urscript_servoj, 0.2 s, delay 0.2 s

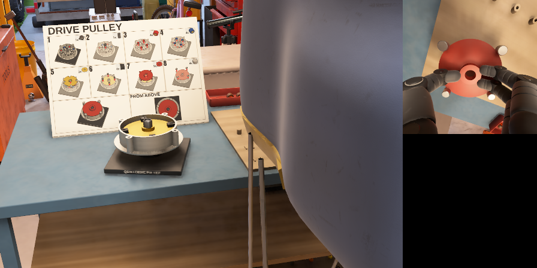R joints 97 49 -120 110 -65 -4 41, 683 -326 63, 0 0 -100, -30 95 0, 34, tips 0 -30 158, 15 28 161, -15 26 160. Torso joints 851. Camera -428 410 534, 87 -26 -42, -30 -95 -2
servoj([1.7009, 0.8568, -2.1030, 1.9166, -1.1402, -0.0667, 0.7164])
rq_move(198)
set_thumb([0.000, -0.030, 0.158])
set_index([0.015, 0.028, 0.161])
set_middle([-0.015, 0.026, 0.160])
set_torso([0.851])

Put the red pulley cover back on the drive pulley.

servoj([1.7424, 0.7877, -2.0680, 2.0180, -1.1927, -0.0535, 0.9252])
rq_move(223)
set_thumb([0.000, -0.016, 0.152])
set_index([0.015, 0.014, 0.154])
set_middle([-0.015, 0.014, 0.155])
set_torso([0.850])
